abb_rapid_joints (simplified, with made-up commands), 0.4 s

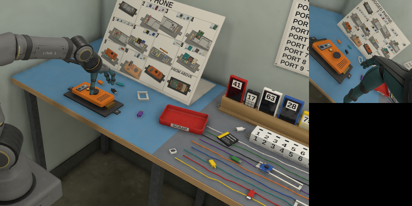R joints 47 -13 38 117 21 39 -20, 458 -6 141, -1 0 -100, 100 1 -1, 81, tips 13 -10 103, 18 89 104, 3 90 105. Torso joints 405. Base. Camera -313 -739 804, 69 45 -56, 58 -81 7
MoveAbsJ [47.2,-13.2,38.3,116.9,20.6,38.5,-19.9], v10, fine, tool0;
g_MoveTo 80.6;
Set_thumb [12.6,-10.4,103.3];
Set_index [17.8,89.0,104.3];
Set_middle [3.4,89.6,105.3];
Set_torso [404.8];
Set_base [0.0,0.0,0.0];

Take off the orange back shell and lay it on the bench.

MoveAbsJ [46.0,4.8,59.9,106.9,-18.9,35.6,23.6], v300, fine, tool0;
Set_thumb [12.6,-10.3,103.3];
